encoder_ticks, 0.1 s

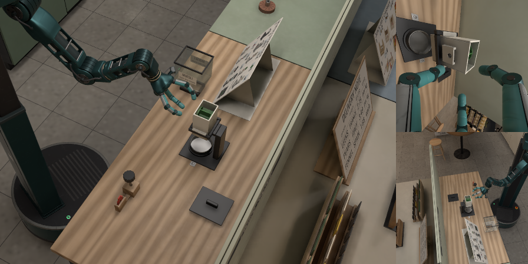R joints 54 29 98 8 -103 34, 409 -493 284, 28 -81 -51, -19 -57 80, 76, tips 0 -47 153, 40 23 153, -40 23 152. Torso joints 776. Base. Camera -347 -1371 1733, 40 42 -81, 77 -64 5
2664,2380,3158,2134,880,2435,76,0,-47,153,40,23,153,-40,23,152,776,0,0,2048

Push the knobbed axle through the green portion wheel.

2714,2326,3205,2195,910,2572,76,0,-46,152,40,23,152,-41,23,152,776,0,0,2048
